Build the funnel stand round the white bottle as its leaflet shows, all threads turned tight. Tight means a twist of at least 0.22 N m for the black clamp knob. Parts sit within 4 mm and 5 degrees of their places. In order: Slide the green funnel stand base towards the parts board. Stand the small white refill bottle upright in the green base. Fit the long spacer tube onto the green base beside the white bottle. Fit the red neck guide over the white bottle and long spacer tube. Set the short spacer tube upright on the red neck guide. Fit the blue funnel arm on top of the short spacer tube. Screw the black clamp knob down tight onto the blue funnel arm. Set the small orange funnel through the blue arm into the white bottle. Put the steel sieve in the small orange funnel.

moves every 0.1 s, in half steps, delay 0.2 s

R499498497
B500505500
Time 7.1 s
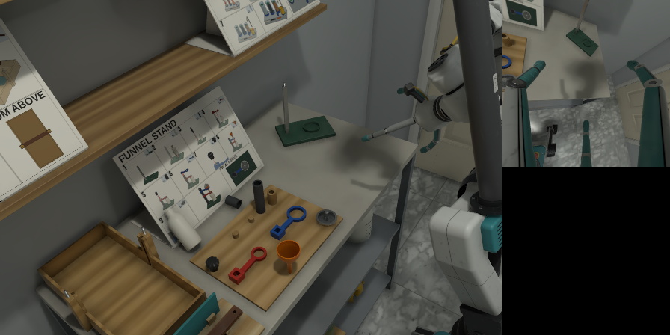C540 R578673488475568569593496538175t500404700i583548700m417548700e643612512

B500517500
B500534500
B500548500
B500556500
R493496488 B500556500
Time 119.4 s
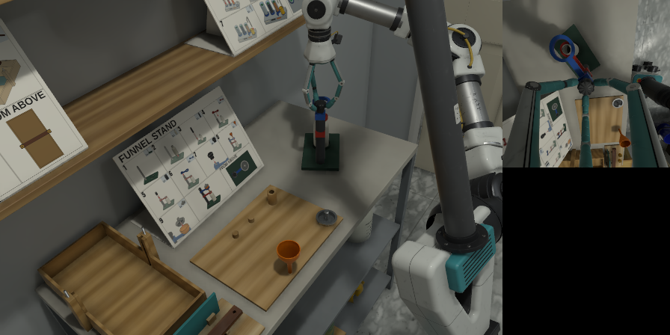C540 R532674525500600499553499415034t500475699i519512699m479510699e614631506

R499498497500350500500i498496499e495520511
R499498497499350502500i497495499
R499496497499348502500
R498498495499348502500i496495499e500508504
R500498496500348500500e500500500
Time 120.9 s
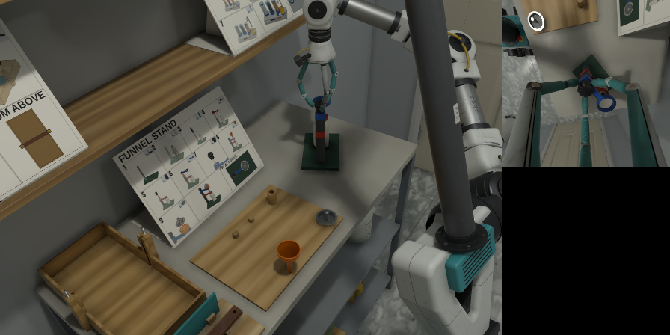C540 R532674525500600500463500593033t500477699i518510699m478511699e613636508

R499498497500448500500t500503499i496498499m505498499
R499498497500502500500t500510496i487493496m513492496
R500498500500540500500t500517494i479488493m521488493
R500498500500580500500t500519494i479488492m522487492e502492496
R499496497500610500500t500518494i479490492e507472486
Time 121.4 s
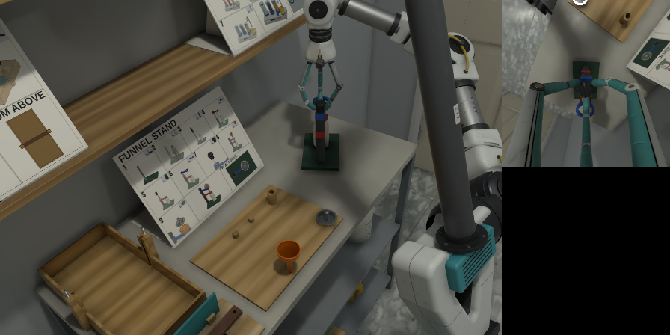C540 R532674525500600500425500567028t500480699i517508699m480512699e613637509

R499496497500632500500i478491492m519486492
R501496498500644500500m519485492
R501496498500648500500e505482489
R502496496500648500500
R502496496500648500500i477491491m519484492
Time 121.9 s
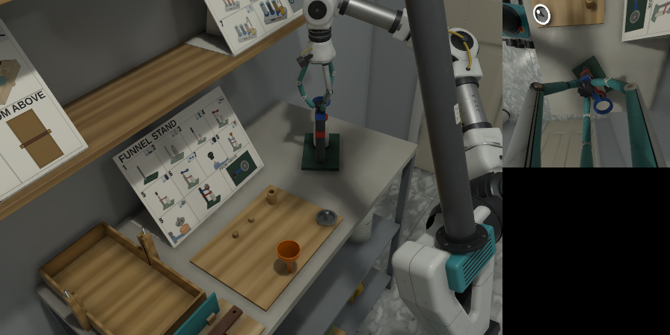C540 R532674525500600500499500600028t500481699i517508699m481513699e614633506

R503496495500648500500e502484490
R503496495500648500500
R501496494500648500500
R501496494500648500500t500517495i476492491m518483492
R502496492498648499500
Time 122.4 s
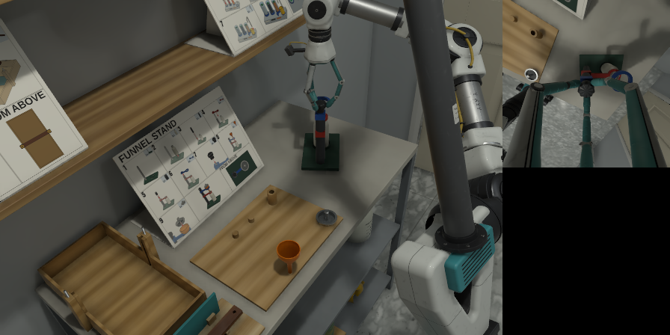C540 R532674526499600500578500563028t500481699i517508699m481513699e615629504

R502496492498648499500
R500496491498648499500
R500496491500648500500e498484490
R498498490500648500500
R498496490500648500500
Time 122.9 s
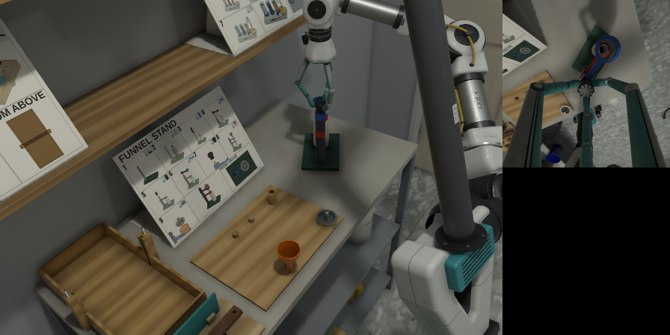C540 R533674526500600500591500459028t500481699i517509699m481512699e615626502

R496498489500648500500e496504503
R495496491500648500500t500517494m517483492e496506505
R495496491500648500500e496506505
R494496493500648500500e495508506
R494496493500648500500
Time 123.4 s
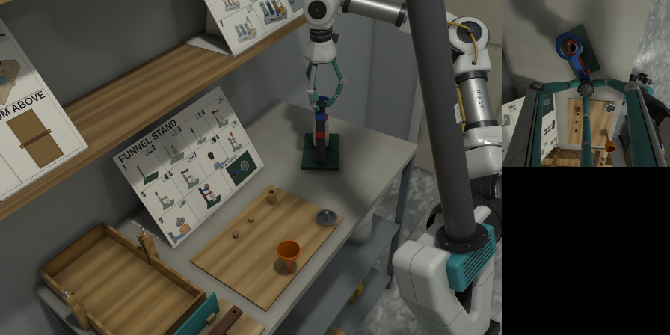C540 R533674526500600500524500403028t500480699i517509699m481511699e616625501

R494498495500648500500e497510507
R494496495500648500500e497508505
R494498495500648500500e497502501
R495498497500648500500
R495496497502648501500
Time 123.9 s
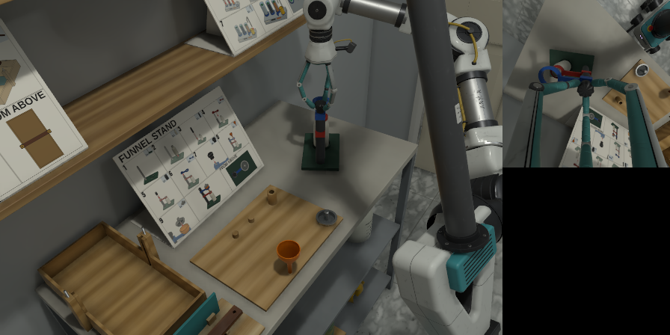C540 R533674525500600499432500427028t500480699i516508698m480510699e615625501

R496496498502642501500
R496496498502604501500t500518495i479491492
R498496499500562500500
hold
hold
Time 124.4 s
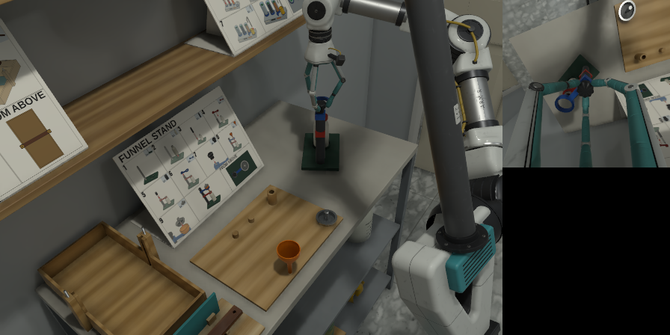C540 R532674525500600500400500508028t500479699i516508698m480510699e616622499

hold
hold
R500498500502484501500t500513496i484493494m514488494
R500498500502466501500t500504499i495498499m505496499
R500496500500438500500t500499500i501500500m499500500
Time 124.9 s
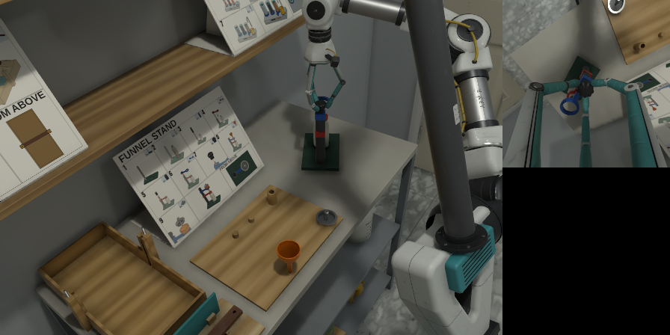C540 R532674525500600499401500514028t500479699i516508698m480510699e616622499

R500498500499416502500t500499500i501501500m499501500e497514512
R498498499499388502500t500499500i501501500m499501500
R499498497499368502500t500498500i501500500m498502500
R500496496502354501500m499501500
R499498497500350500500m501500500
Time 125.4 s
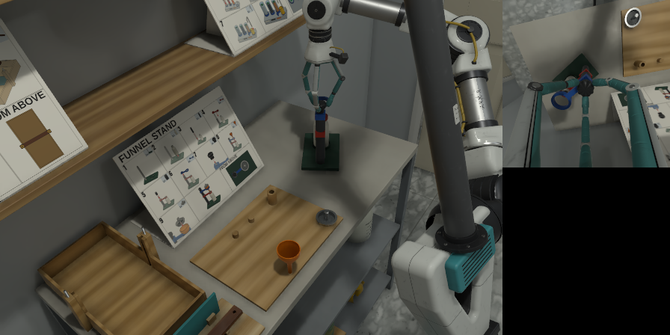C540 R532674525499600499409499458034t500476699i518510699m478511699e616625501

R501498498502348501500m501499500e492522516
R501496498499348502500
R499496497499346502500i500500499
R499496497499346502500
R499498497500346500500e491524514
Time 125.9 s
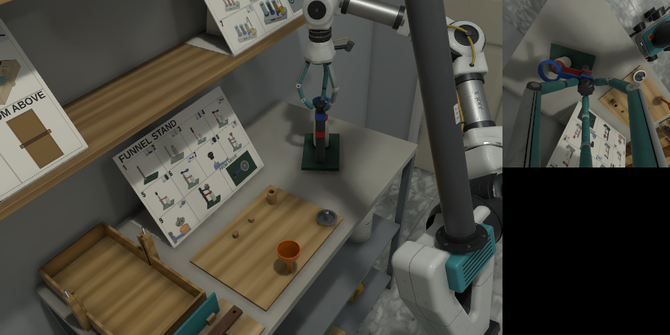C540 R532674525499600499478499402035t500475699i520511699m478511699e615629504

R499498497501346503500
R500498496502346501500
R499498497501346503500i498498500e493516510
R499498497500346500500
R499496497500346500500
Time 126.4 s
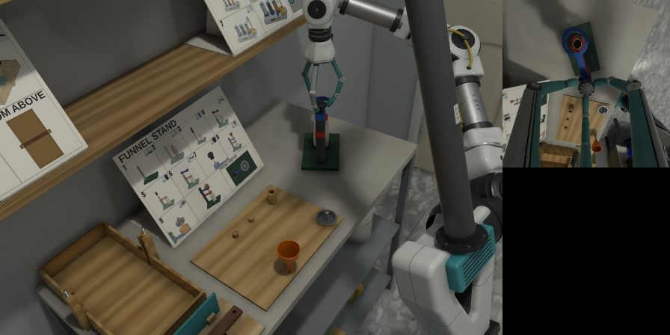C540 R532674525500600499573499432036t500475699i520512698m478511699e614633507

R500496496500346500500i498497499
R499498497499346502500e496508505
R499498497499346502500i498497499
R500496496499346502500e500500500
R500496496499346502500
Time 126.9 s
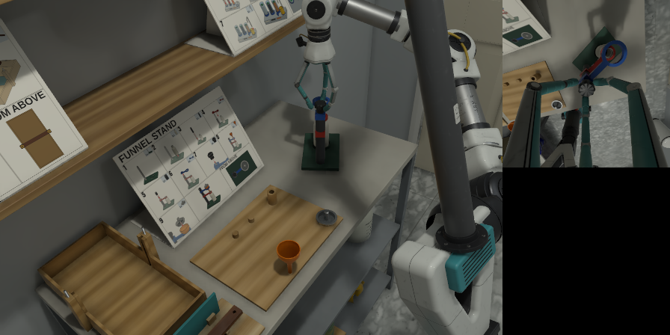C540 R532674525501600499596500528035t500475699i519510698m478511699e613635507

R500498496499348502500e502502501
R500498496499348502500e502502501
R501498498499346502500
R500496496502346501500
R501496498502346501500t500502500i501502501m502501500e494514508
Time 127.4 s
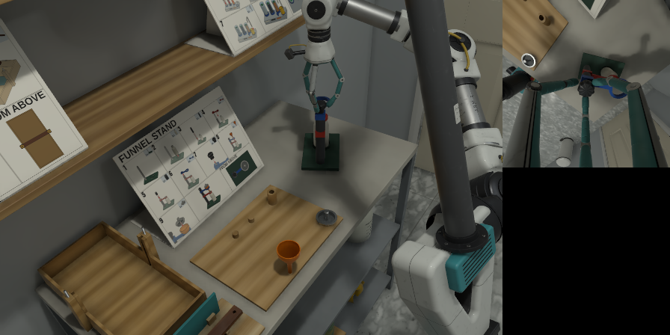C540 R532674525501600499515501599034t500475699i519509698m478511699e613634507

R501498498502346501500t500505500m504500500
R501498498500354500500i502502501
R499498497500396500500t500499500m503498501
R499498497500448500500t500504499i495498499m504498499
R499498497500500500500t500512496i487493496m511494496
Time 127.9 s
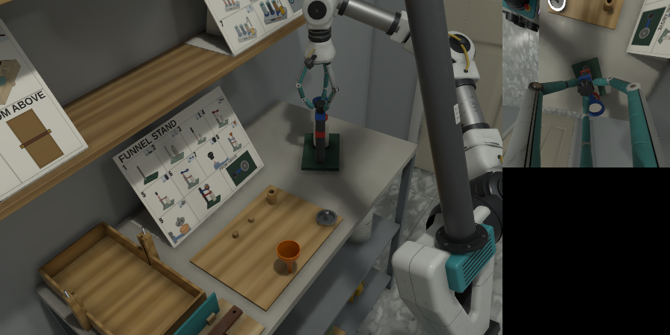C540 R532674525500600500430500572033t500478700i520511699m480511699e612637509

R500498496500538500500e501496498
R499498497500578500500t500513496i488492496m513493495
R499496497500612500500t500514496i485491495m514491495e507472486
R499496497500634500500
R499496497501644498500i484491495m515490495e505474485
